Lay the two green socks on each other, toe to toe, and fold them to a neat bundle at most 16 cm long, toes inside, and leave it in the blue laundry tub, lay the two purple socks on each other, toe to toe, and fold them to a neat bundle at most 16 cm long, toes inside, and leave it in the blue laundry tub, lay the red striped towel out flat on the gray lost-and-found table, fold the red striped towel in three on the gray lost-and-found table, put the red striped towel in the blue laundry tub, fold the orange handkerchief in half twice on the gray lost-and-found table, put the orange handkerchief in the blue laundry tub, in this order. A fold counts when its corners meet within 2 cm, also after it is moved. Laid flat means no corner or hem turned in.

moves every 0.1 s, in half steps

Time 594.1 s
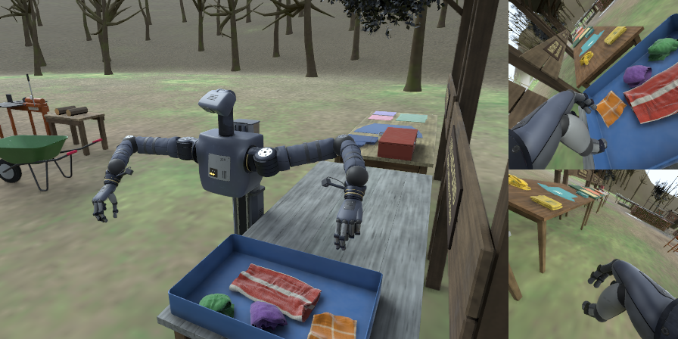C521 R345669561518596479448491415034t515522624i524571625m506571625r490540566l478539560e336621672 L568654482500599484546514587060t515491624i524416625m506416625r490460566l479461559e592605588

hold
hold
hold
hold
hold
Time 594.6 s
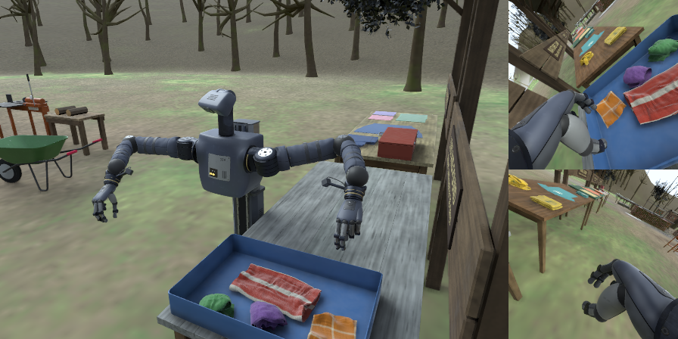C521 R345669561518596479448491415034t515522624i524571625m506571625r490540566l478539560e336621672 L568654482499599485546514588060t515491624i524416625m506416625r490460566l479461559e592605588

hold
hold
hold
hold
hold
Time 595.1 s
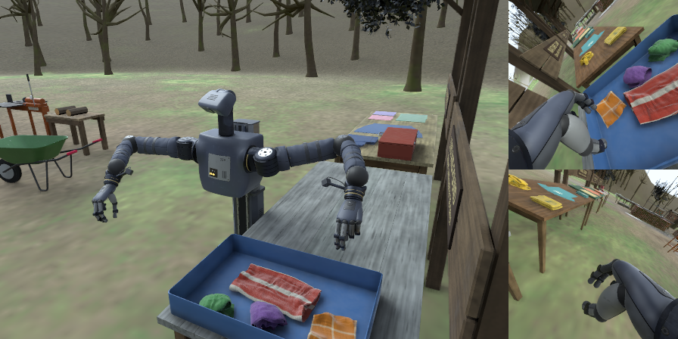C521 R345669561518596479448491415034t515522624i524571625m506571625r490540566l478539560e336621672 L568654482499599485546514588060t515491624i524416625m506416625r490460566l479461559e592605588

done
